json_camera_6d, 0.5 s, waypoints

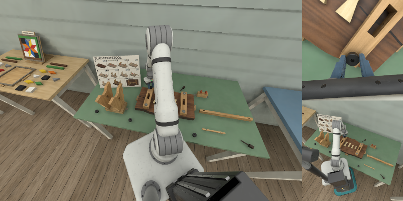R -3 -126 938, 0 58 81, -87 41 -28, 29. Base. Camera 777, 0 -59 -81
{"arm": {"position": [-0.003, -0.126, 0.938], "rotation": [0.495, 0.706, -0.507, -0.869, 0.405, -0.284], "gripper": 0.029}, "base": [0.000, 0.000, 0.000]}

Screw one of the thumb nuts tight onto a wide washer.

{"arm": {"position": [-0.003, -0.126, 0.938], "rotation": [0.495, 0.706, -0.507, -0.869, 0.405, -0.284], "gripper": 0.044}, "base": [0.000, 0.000, 0.000]}
